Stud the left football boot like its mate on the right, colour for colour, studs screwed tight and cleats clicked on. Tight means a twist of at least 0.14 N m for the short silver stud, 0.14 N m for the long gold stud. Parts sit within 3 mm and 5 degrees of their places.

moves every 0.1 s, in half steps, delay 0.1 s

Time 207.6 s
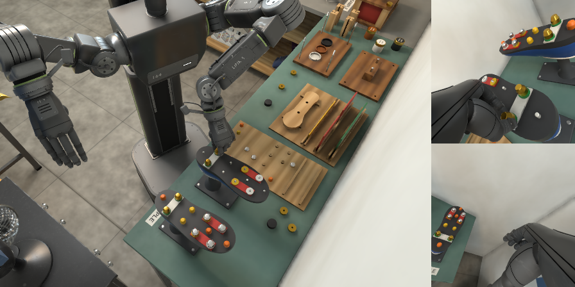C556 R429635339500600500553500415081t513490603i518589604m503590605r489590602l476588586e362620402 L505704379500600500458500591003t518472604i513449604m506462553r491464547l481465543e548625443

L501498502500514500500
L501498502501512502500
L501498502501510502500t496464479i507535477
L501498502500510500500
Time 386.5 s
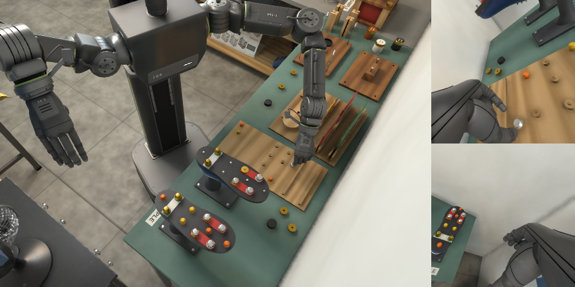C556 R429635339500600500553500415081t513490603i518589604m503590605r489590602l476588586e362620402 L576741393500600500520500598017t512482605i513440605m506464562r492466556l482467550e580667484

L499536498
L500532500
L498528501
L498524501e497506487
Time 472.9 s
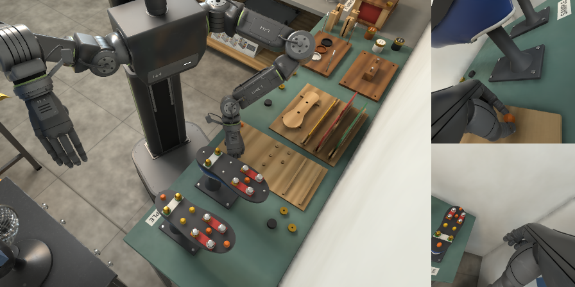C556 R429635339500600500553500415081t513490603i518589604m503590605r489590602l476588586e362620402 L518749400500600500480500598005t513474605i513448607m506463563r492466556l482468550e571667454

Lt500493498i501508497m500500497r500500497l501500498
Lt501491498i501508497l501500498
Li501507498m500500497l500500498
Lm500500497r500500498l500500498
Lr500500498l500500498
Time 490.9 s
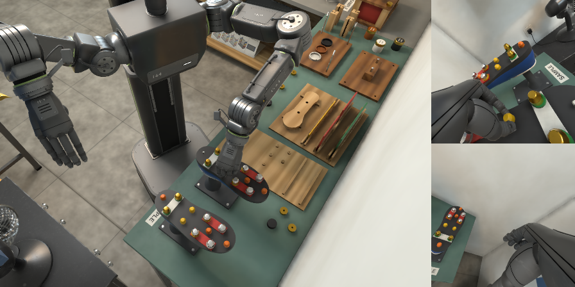C556 R429635339500600500553500415081t513490603i518589604m503590605r489590602l476588586e362620402 L509706361500600500541500591005t513473605i513449607m506463556r492465549l482466545e560644443

Lt500502500i500499499
Lt500503500i499497499
Lt500505500i499492499m500500502r500500502l500500501
Lt500503499i500495499l501501502
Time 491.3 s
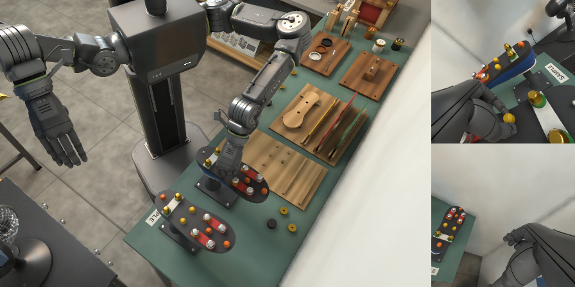C556 R429635339500600500553500415081t513490603i518589604m503590605r489590602l476588586e362620402 L509706361500600500541500591008t513476605i513447606m506463556r492465549l482466545e560644443

Ll500501503
Li500500499m500500502r500500502l500501503
L501496504i500501500l500501502
L501488504m500500502r500500502l500500501e497492500
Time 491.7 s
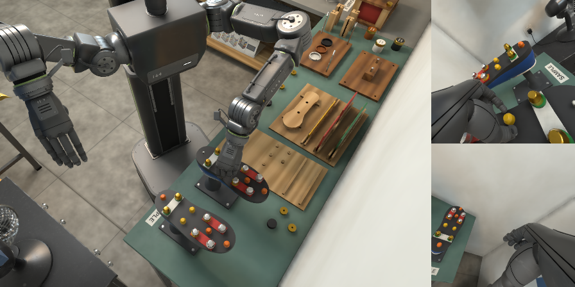C556 R429635339500600500553500415081t513490603i518589604m503590605r489590602l476588586e362620402 L509706361500600500541500591014t513479604i513443605m506463559r492465552l482467549e560644443

L500482503t499495500i500504500m499500503r500501503l500500501e497486503
L500478503t499496500i500505500
L500480503t499496500i500505500m500500502
Lt500496500i500505500
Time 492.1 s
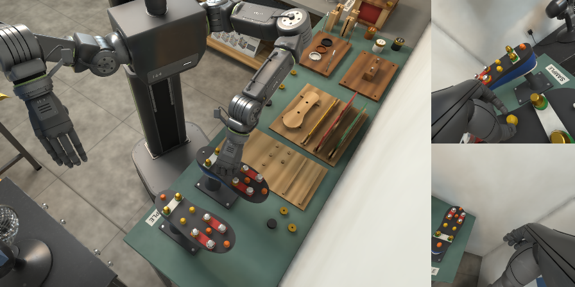C556 R429635339500600500553500415081t513490603i518589604m503590605r489590602l476588586e362620402 L509703361500600500541500591008t512475604i513446605m505463562r492466555l482467550e559642443

Lt500496500i500505500
Lt500496500i500505500
Lt500496500i501506500
Lt500496500i501506500
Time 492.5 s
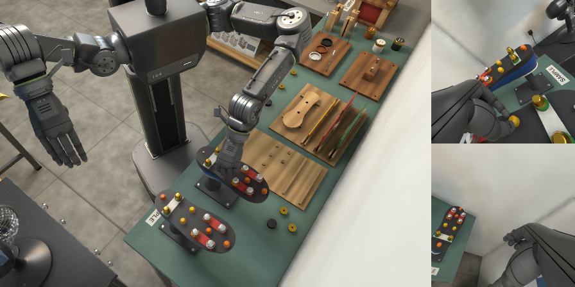C556 R429635339500600500553500415081t513490603i518589604m503590605r489590602l476588586e362620402 L509702361500600500541500591001t512471604i513452606m505463562r492466555l482467550e559641444

Lt500496500i501505499
Lt500496500
Lt500496500
L500502503t500498499i500502499
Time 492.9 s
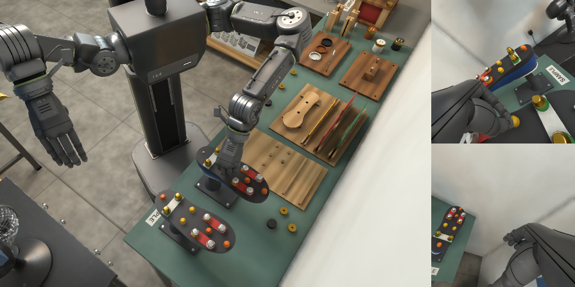C556 R429635339500600500553500415081t513490603i518589604m503590605r489590602l476588586e362620402 L509702361500600500541500591000t513467605i514457605m505463562r492466555l482467550e559641444

L500506503t501493497i501508497m500500498r500500498l501500499
L500510503t501496498i501506498m500500497l501500498
L501512504i501505499r500500497
L501514504t501494498i501506498m500500497l500500498
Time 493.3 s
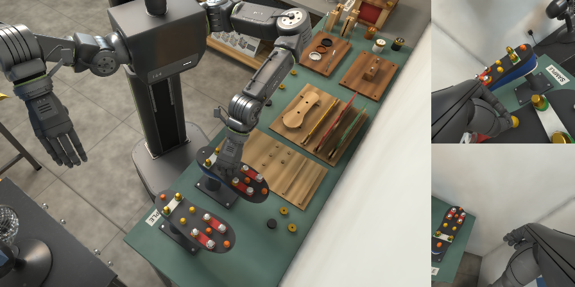C556 R429635339500600500553500415081t513490603i518589604m503590605r489590602l476588586e362620402 L509703361500600500541500591000t513466604i514458605m505463560r492466554l482467548e559642444

L501516504t501493498i501507498r500500498
L501520504m500500497r500500498l500499498
L503524503r500500498
L503528503m500500498
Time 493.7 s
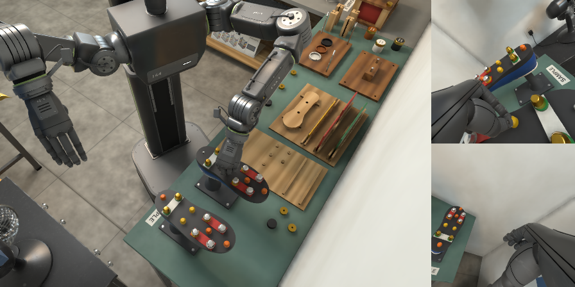C556 R429635340500600500553500415081t513490603i518589604m503590605r489590602l476588586e362620402 L509703361500600499541501591000t512466604i514458605m505463557r492466551l482467546e559642443

L501500502500500500500r500499498l500499499
hold
hold
L501500504t501491497i501508497
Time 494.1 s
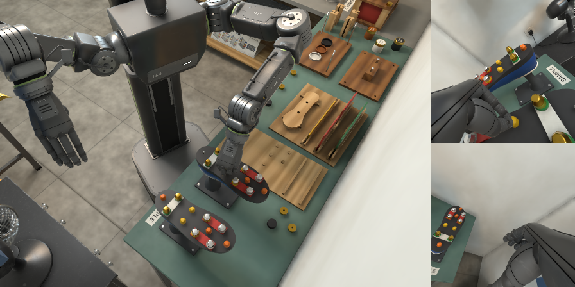C556 R429635339500600500553500415081t513490603i518589604m503590605r489590602l476588586e362620402 L509703361500600499541501591000t512467604i514459605m506463556r492465549l482466545e559643443

Lt501490497i502509497m500500499r499499499l500500499
Lm500499498
Lt501490497r500500499l500500499
L502486509503500500500t501493498i500505498m500501500
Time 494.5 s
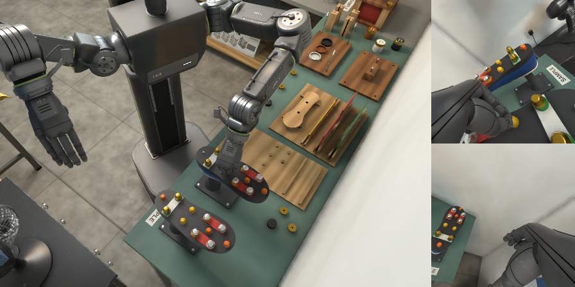C556 R429635339500600500553500415081t513490603i518589604m503590605r489590602l476588586e362620402 L509703361500600499541501591000t512466604i516459605m506462554r491464548l482466544e559643444

L504468517503502500500t500503499i498495500m500501504r500502502l500500501
L509456537503510500500t500511500i497485501m500500505r500502507l501501505
L515456563500520500500t501512500i498480501m500500505l500501504
L525464593500528500500i498486499m500500505e550494573
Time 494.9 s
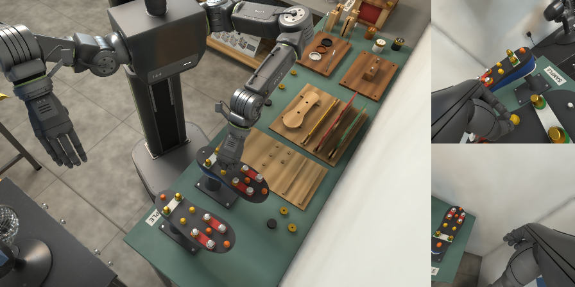C556 R429635339500600500553500415081t513490603i518589604m503590605r489590602l476588586e362620402 L510698364500600501543499590003t512473604i514452606m506463558r492467553l482466547e561641446

L531476616500534500500m500501503l500500501
L533488630500536500500m500500502l500500501
L533496636500538500500r500500501
L533518633503540500500l500500501
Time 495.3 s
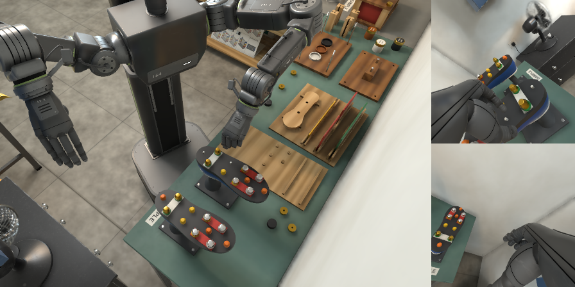C556 R429635339500600500553500415081t513490603i518589604m503590605r489590602l476588586e362620402 L515695383500600500559500581015t513480605i512441605m506464562r492467555l482467549e570641460

L531540627503540500500l501501501
L529568615503540500500e533554587
L527586604503540500500e524556574
L523598597503540500500e521560570
